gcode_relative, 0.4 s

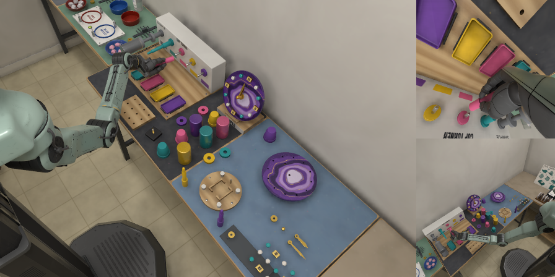R 724 460 107, 99 9 -14, -16 33 -93, 5, tips 18 46 147, 31 69 150, 8 71 151, -13 51 68. Base. Camera 132 -614 1210, 36 44 -82, 78 -62 1

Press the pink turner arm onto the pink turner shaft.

G91 G1 X2.7 Y-4.7 Z5.8 A0.0 B-0.5 C3.5 S0.0
